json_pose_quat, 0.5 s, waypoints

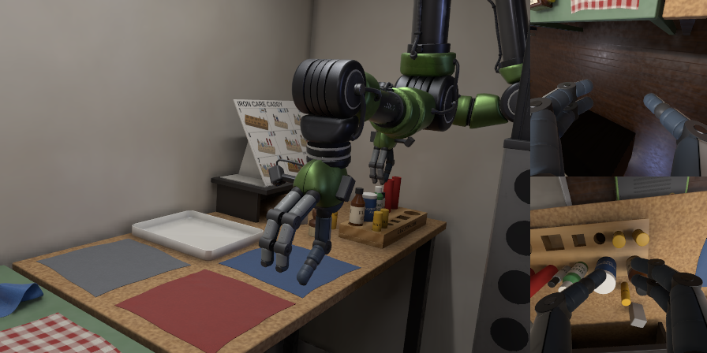R 304 -249 987, -1 1 -100, 1 100 1, 29, tips 0 -24 145, 12 23 147, -12 23 147. L 93 553 1002, 2 52 -86, -3 -86 -52, 60, tips 0 39 145, 12 -38 146, -12 -38 146. Base. Camera -210 1039 1226, 58 -79 -19, -80 -60 6
{"right": {"position": [0.304, -0.249, 0.987], "rotation": [0.007, -0.005, -1.000, -0.003], "gripper": 0.029, "thumb": [0.000, -0.024, 0.145], "index": [0.012, 0.023, 0.147], "middle": [-0.012, 0.023, 0.147]}, "left": {"position": [0.093, 0.553, 1.002], "rotation": [0.268, -0.963, 0.017, -0.006], "gripper": 0.060, "thumb": [0.000, 0.039, 0.145], "index": [0.012, -0.038, 0.146], "middle": [-0.012, -0.038, 0.146]}, "base": [0.000, 0.000, 0.000]}

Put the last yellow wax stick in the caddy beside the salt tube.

{"right": {"position": [0.424, -0.246, 0.990], "rotation": [0.001, 0.004, -1.000, -0.002], "gripper": 0.036, "thumb": [0.000, -0.028, 0.145], "index": [0.012, 0.026, 0.147], "middle": [-0.012, 0.026, 0.147]}, "left": {"gripper": 0.061, "thumb": [0.000, 0.040, 0.145]}}
